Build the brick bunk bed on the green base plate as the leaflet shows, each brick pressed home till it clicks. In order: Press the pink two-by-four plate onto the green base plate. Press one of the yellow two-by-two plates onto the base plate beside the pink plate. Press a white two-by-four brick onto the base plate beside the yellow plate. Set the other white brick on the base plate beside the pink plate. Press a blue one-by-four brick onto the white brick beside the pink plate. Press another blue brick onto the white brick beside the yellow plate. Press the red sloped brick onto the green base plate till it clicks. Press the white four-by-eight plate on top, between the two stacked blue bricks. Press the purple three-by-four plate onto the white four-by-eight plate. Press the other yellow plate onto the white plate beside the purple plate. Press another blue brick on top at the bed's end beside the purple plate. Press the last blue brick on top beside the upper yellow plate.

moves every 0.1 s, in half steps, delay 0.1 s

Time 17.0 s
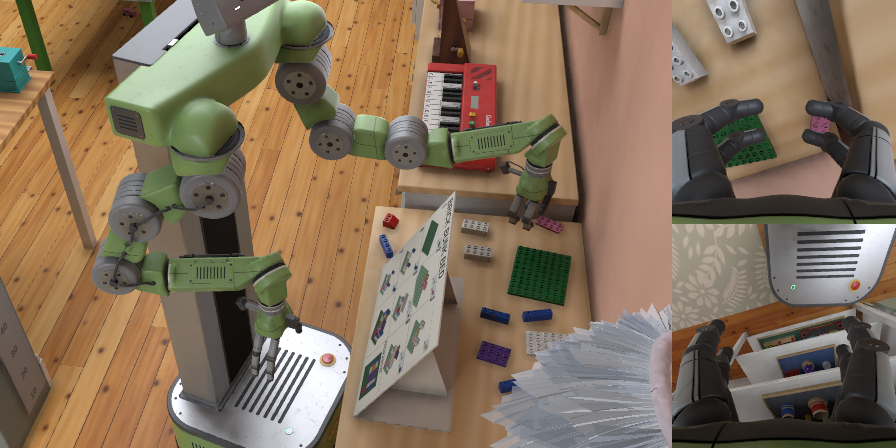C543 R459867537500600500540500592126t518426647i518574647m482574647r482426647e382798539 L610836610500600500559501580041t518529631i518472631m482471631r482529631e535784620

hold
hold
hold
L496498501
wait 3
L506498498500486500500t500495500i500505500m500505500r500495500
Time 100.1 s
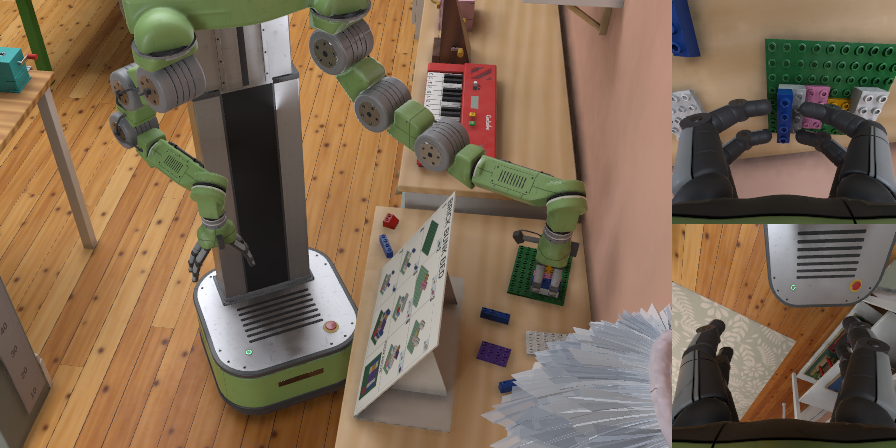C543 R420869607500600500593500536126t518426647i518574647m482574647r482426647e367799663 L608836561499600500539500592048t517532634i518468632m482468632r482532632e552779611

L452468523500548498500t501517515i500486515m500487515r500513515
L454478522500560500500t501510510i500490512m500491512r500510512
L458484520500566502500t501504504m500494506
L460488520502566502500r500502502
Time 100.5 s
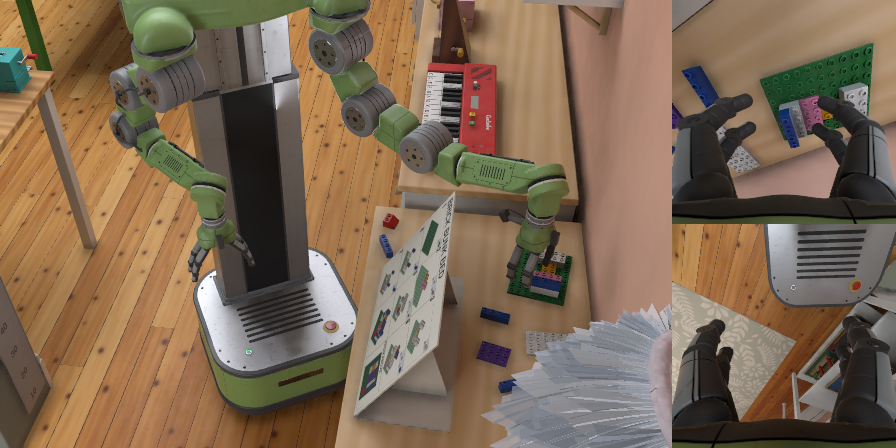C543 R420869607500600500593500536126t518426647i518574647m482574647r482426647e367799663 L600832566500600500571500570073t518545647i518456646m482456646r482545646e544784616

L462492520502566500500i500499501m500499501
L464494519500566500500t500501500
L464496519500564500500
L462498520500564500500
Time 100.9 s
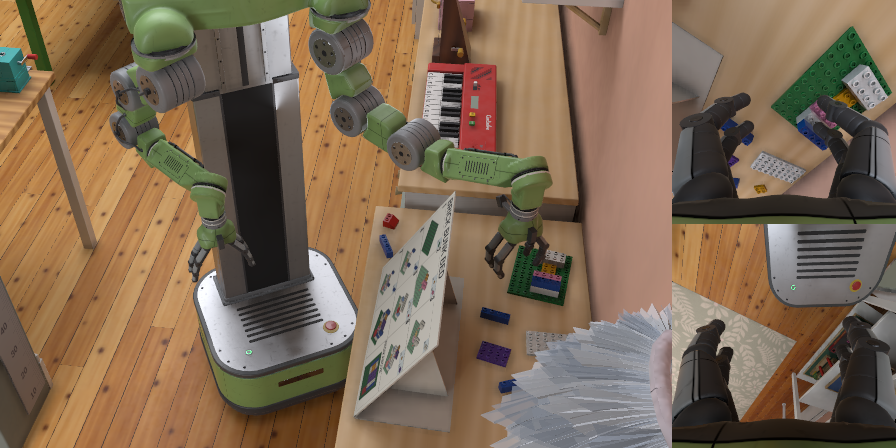C543 R420869607500600500593500536126t518426647i518574647m482574647r482426647e367799663 L592831569501600500596499528075t518545647i518455647m482455647r482545647e537786621

Re500502500 L460504520502564502500e468496523
L460508520502564502500
L460510518500560500500
L462514516500552500500
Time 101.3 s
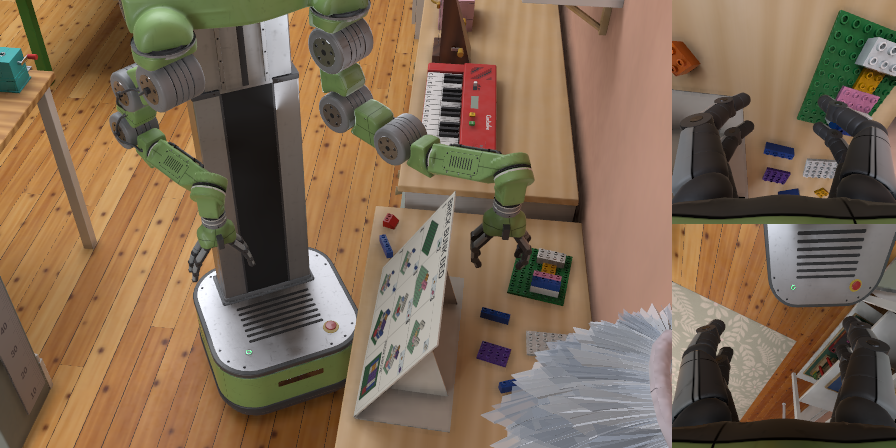C543 R420869607500600500593500536126t518426647i518574647m482574647r482426647e367800663 L583832574500600500598500480075t518545647i518455647m482455647r482545647e529786626

L471516513500534500500
L479514510500518500500
L487508507500508502500
L496502502
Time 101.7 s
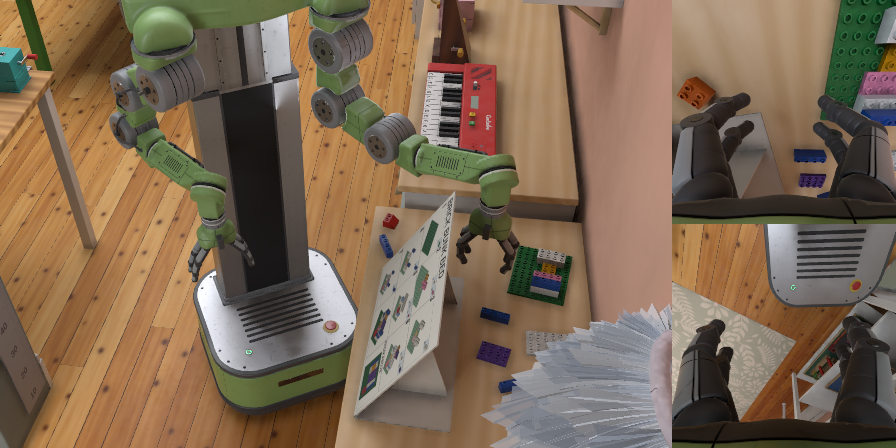C543 R420869607500600500593500536126t518426647i518574647m482574647r482426647e367800663 L578835576500600500593500463075t518545647i518455647m482455647r482545647e525788630

hold
hold
hold
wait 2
L500502474494500501500
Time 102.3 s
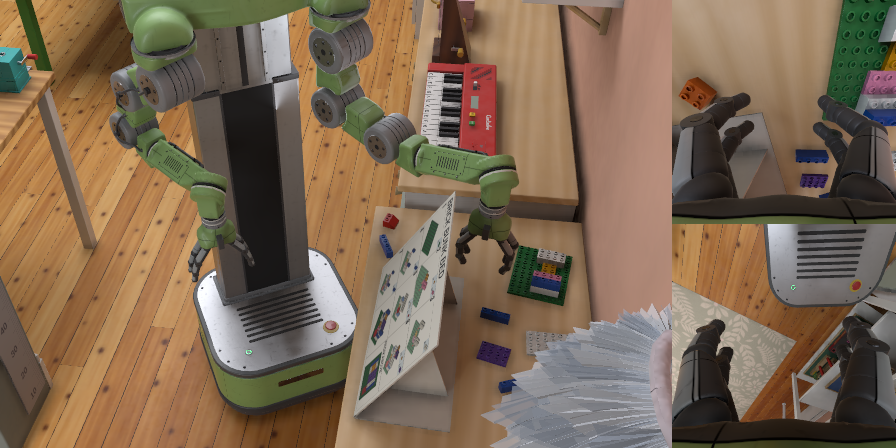C543 R420869607500600500593500536126t518426647i518574647m482574647r482426647e367800663 L578835576500600500593500463075t518545647i518455647m482455647r482545647e526788629

L501506446487500505500
L500506436485502507500
L500504434485502505500
L502502434485500505500
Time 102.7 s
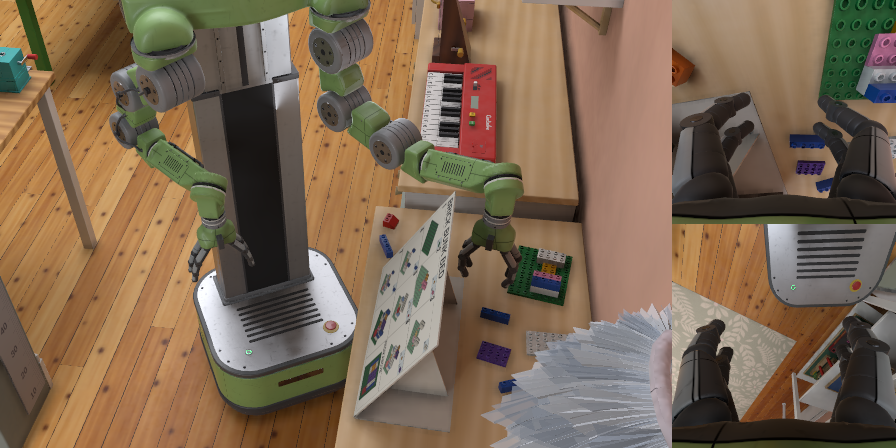C543 R420869607500600500593500536126t518426647i518574647m482574647r482426647e367800663 L579837562496599491592500462075t518545647i518455647m482455647r482545647e530789623

L502500436483500504500
L500500436483500506500
L500500436483500506500
L502498436483500504500
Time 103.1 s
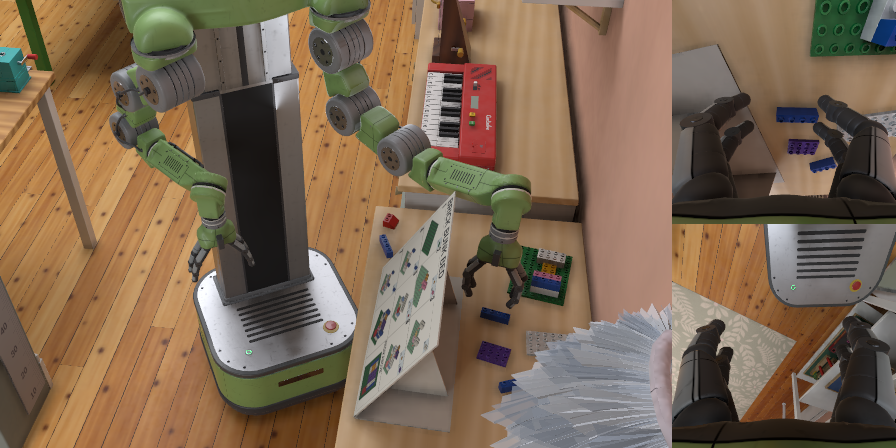C543 R420869607500600500593500536126t518426647i518574647m482574647r482426647e367800663 L579837547491598480592501462075t518545647i518455647m482455647r482545647e534788617

L502500442483500504500
L499510464
L499520488
L498520500
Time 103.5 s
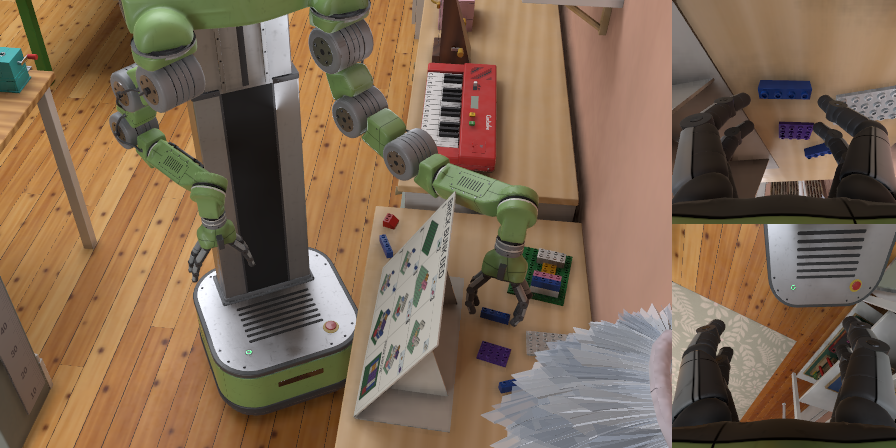C543 R420869607500600500593500536126t518426647i518574647m482574647r482426647e367800663 L579840539489596473592500462075t518545647i518455647m482455647r482545647e536788613

L500516502
L498514502
L498510502t500497498i500503498m500503498r500497498
L498510500t500493492i500508491m500508491r500492491
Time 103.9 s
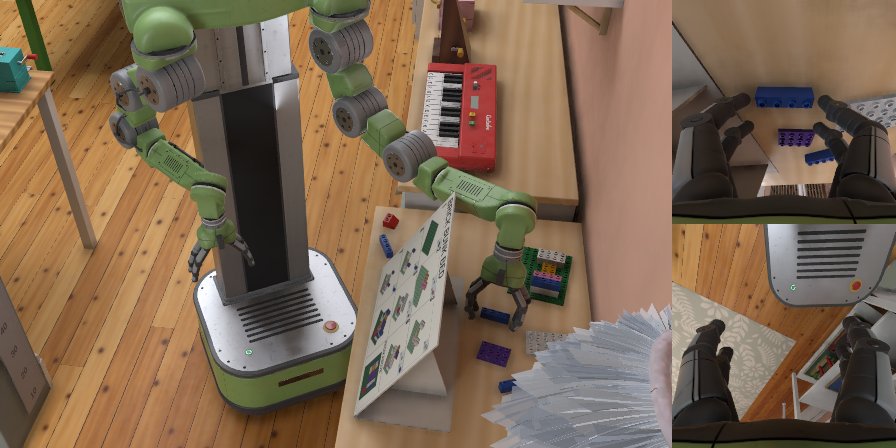C543 R420869607500600500593500536126t518426647i518574647m482574647r482426647e367800663 L579843539489596473592500462074t518545646i518455647m482455647r482545646e536789614

L498512498t500489487i500511487m500511487r500492491
L498510498t500495493i500504493m500504493
Lt500498498i500498501m500503493r500496493
Lt500499505i500504502m500501502r500498501
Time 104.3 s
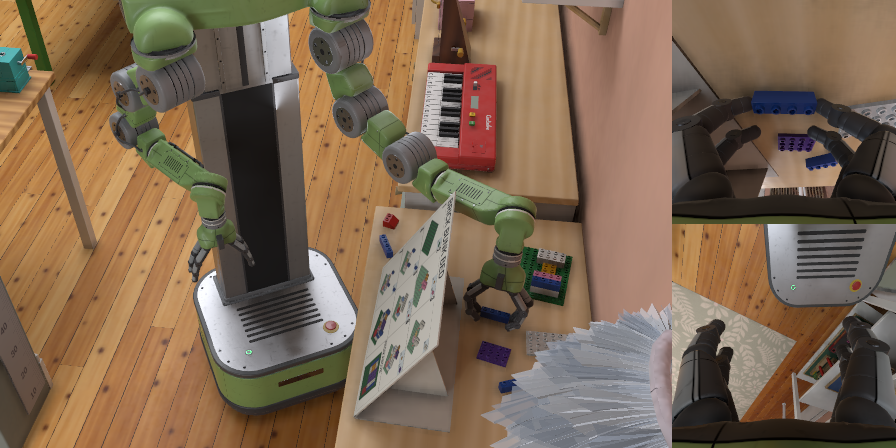C543 R420869607500600500593500536126t518426647i518574647m482574647r482426647e367800663 L579845538489596473592500462062t518538638i518460639m482465635r482535636e536790613

Lt500496503i500511499m500506501r500494501
Li500512498
Lt500494498i500511497m500506499r500494499
L500498504t500492497i500509497m500504498r500496498
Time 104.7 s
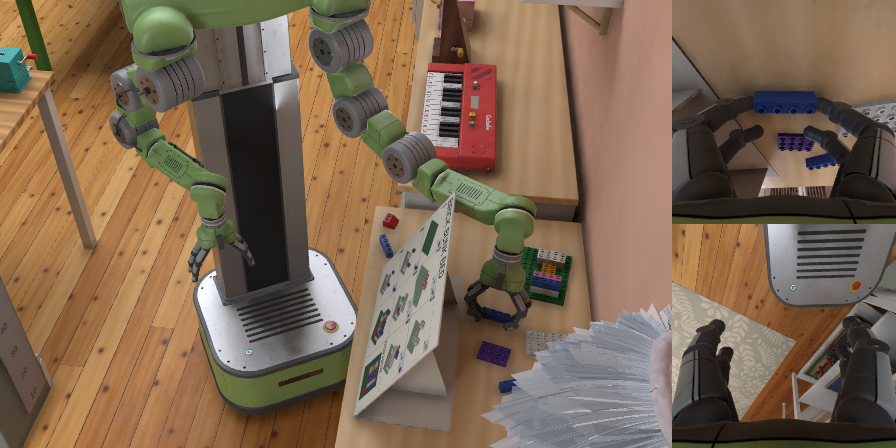C543 R420869607500600500593500536126t518426647i518574647m482574647r482426647e367800663 L579845538489596473592500462059t518539641i518464638m482471636r482530637e536790613

L499498514502500498500
L498498526504500498500i500508497
L497498536506500497500
L498500540508500497500
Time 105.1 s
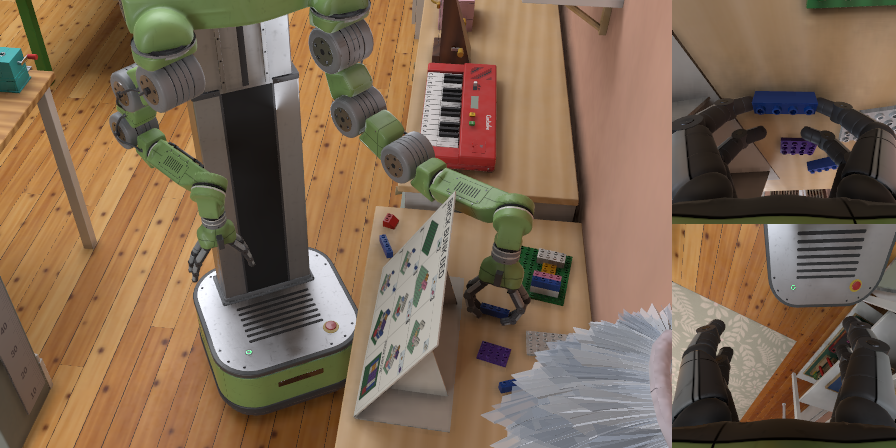C543 R420869607500600500593500536126t518426647i518574647m482574647r482426647e367800663 L579845545491597477592499462059t518538639i518463637m482472635r482528636e534791616

L498500544510500497500
L498500546510500497500
L497500548511500495500
L499500550513500495500
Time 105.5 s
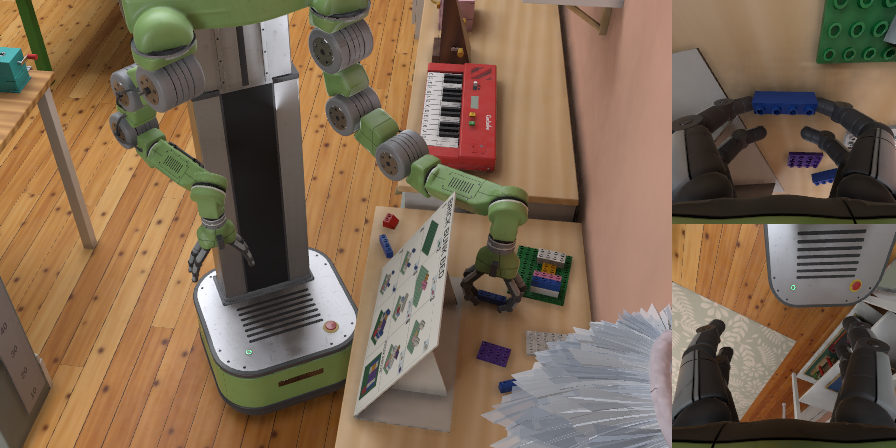C543 R420869607500600500593500536126t518426647i518574647m482574647r482426647e367800663 L579845553494598483592499462059t518538639i518463637m482472635r482528636e531793621

L497500550513500495500
L497500550510500497500
L497502548510500497500
L498502546513500495500
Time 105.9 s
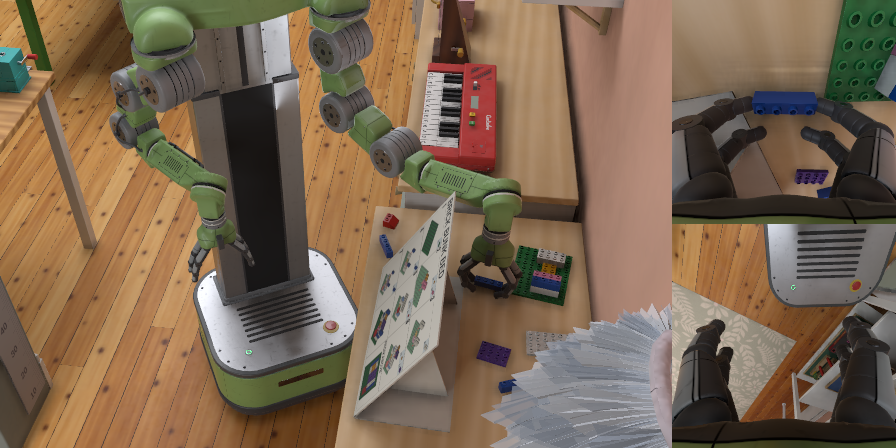C543 R420869607500600500593500536126t518426647i518574647m482574647r482426647e367800663 L579846566497600492593499462059t518538639i518463637m482472635r482528636e528795625

L500500544511500495500
L498500542510500497500
L498500538508500497500
L499500530508500499500
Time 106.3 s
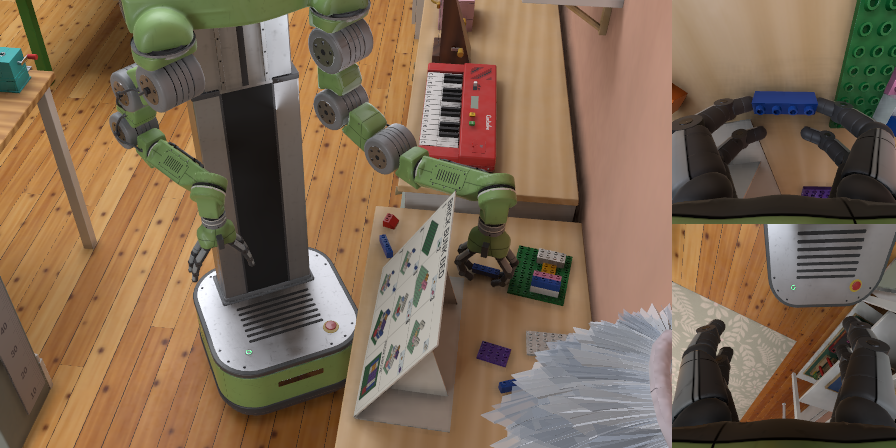C543 R420869607500600500593500536126t518426647i518574647m482574647r482426647e367800663 L579846574500600498593499462059t518538639i518463637m482472635r482528636e525795629

Re500502500 L498500518e495488506
Lt500494498i500507499
Lt500498500i500502500
Lt500501501i500500501m500500501r500500501
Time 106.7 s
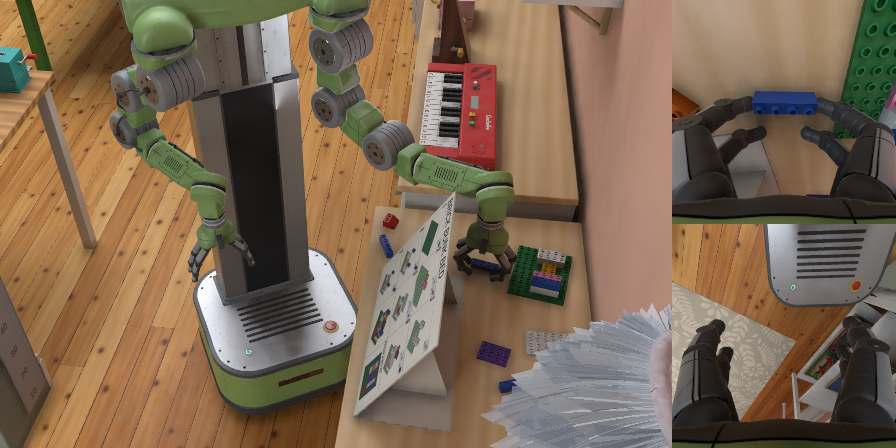C543 R420869607500600500593500536126t518426647i518574647m482574647r482426647e367800663 L578846576500600500593500462060t518538639i518462637m482472635r482528636e525794630

Li500499502m500499502r500501502
Lt500502503i500498503m500498504r500502504
Lt500502503i500498504m500497505r500503505
Lt500506507i500495508m500493509r500507509
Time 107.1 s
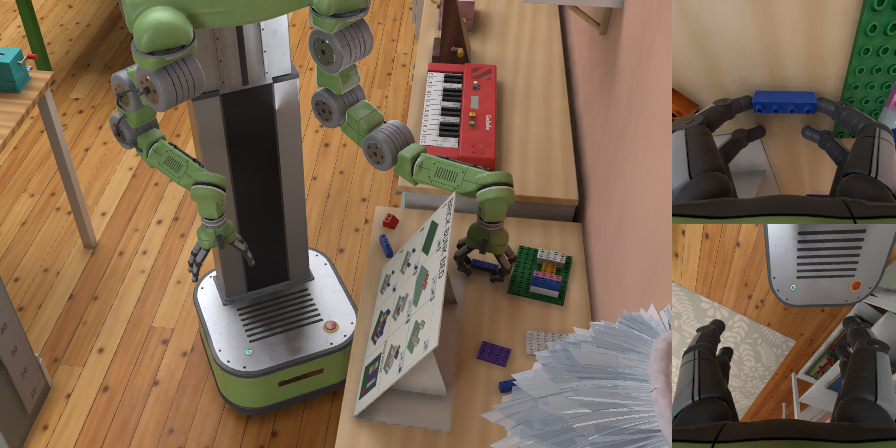C543 R420869607500600500593500536126t518426647i518574647m482574647r482426647e367800663 L578846576500600500593500462065t518541642i518460640m482470639r482530640e525794630

Lt500506505i500495506m500489508r500511507
Lm500489506r500511505
Lm500492502r500508501
Lt501512500m500494500r500506500
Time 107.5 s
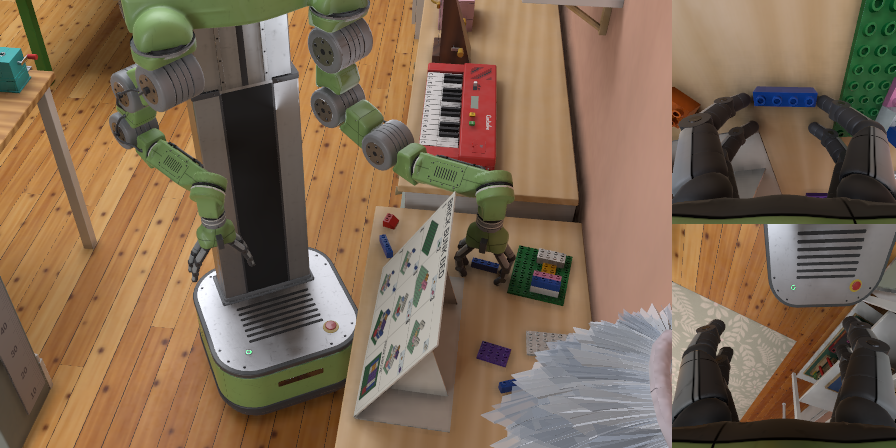C543 R420869607500600500593500536126t518426647i518574647m482574647r482426647e367800663 L578845576500600500593500462076t518546647i518455646m482460646r482542646e525793630

Lt501507499m500494500
Lt500499499
Li500503500m500500501r500499500
Lt500493500i500500501m500498500r500503500
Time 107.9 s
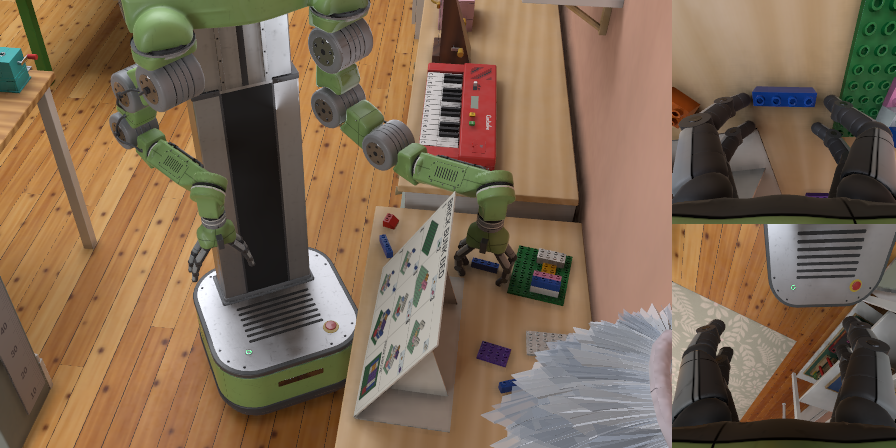C543 R420869607500600500593500536126t518426647i518574647m482574647r482426647e367800663 L578845576500600500593500462077t518548646i518455646m482457646r482543646e525793630

hold
Lt500498500i500499500m500497500
hold
Li500499500m500499500
L500498502r500501501
L500472502i500498500
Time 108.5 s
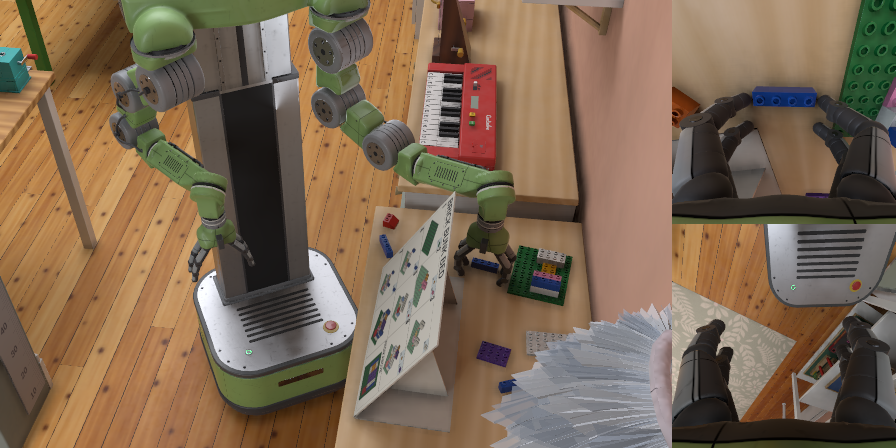C543 R420869607500600500593500536126t518426647i518574647m482574647r482426647e367800663 L578845576500600500593501462074t518545646i518455647m482454646r482546647e525793630

L500444502i500499500
L498454502
L498482502r500499500
L501490506
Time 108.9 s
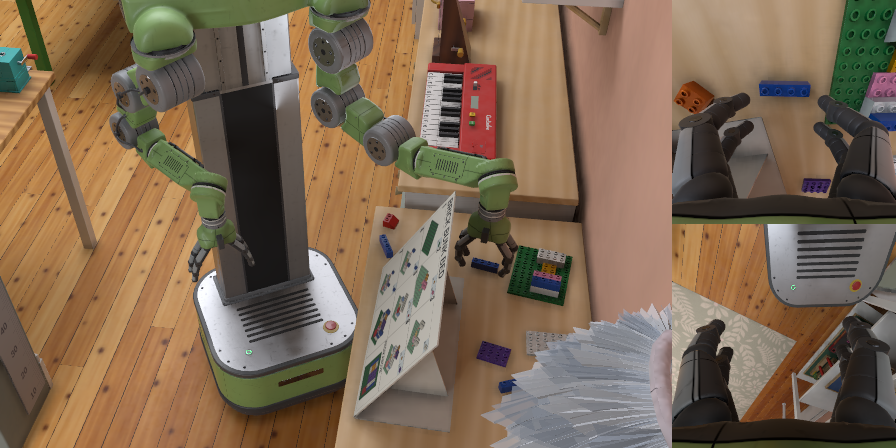C543 R420869607500600500593500536126t518426647i518574647m482574647r482426647e367800663 L578837576500600500592500462075t518545646i518454646m482454646r482546647e525790630

L505484511500496500500t500497498i500503499m500503499r500498500
L505486513500472500500t500492492i500509491m500509491r500493492
L503494510500446500500t500489487i500512485m500513484r500489486
L501498506500436500500t500488487i500512486m500512486r500488485
